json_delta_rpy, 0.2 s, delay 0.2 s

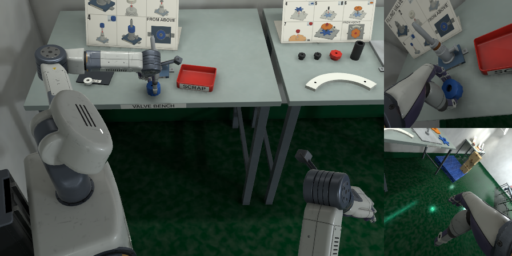R 607 -213 237, 0 0 -100, 100 0 0, 96, tips 15 -12 123, 21 106 124, 4 106 125, -13 107 122, -28 104 102. L 394 621 35, 0 0 -100, -10 -100 0, 52, tips 15 -12 124, 24 -80 126, 6 -79 125, -10 -43 56, -22 -42 51. Base. Camera 117 -511 1046, 25 63 -74, 93 -36 0

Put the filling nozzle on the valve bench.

{"left": {"position": {"x": 0.9, "y": 1.7, "z": 42.1}, "rotation": {"roll": 0.0, "pitch": -0.2, "yaw": -3.2}, "grip": 0.68, "thumb": {"thumb_x": -0.1, "thumb_y": -1.0, "thumb_z": 0.0}, "index": {"index_x": 0.0, "index_y": 1.4, "index_z": 0.5}, "ring": {"ring_x": 0.0, "ring_y": -0.8, "ring_z": 3.3}, "little": {"little_x": -0.9, "little_y": -0.7, "little_z": 1.2}}}
